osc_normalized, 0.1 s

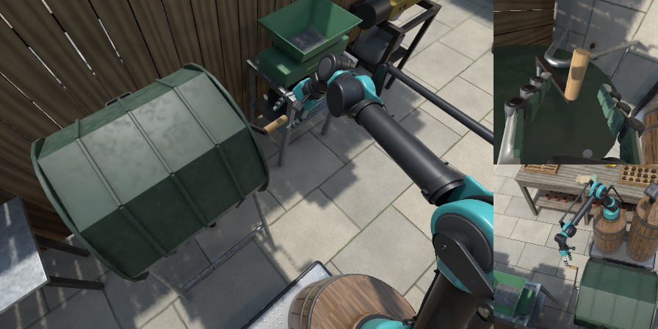R 435 683 988, -26 36 -90, 0 -93 -38, 70. Camera -14 295 1693, 28 39 -88, 79 -61 -2

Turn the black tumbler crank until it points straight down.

[-0.018, 0.029, -0.067, 0.000, 0.000, 0.000, 0.18]
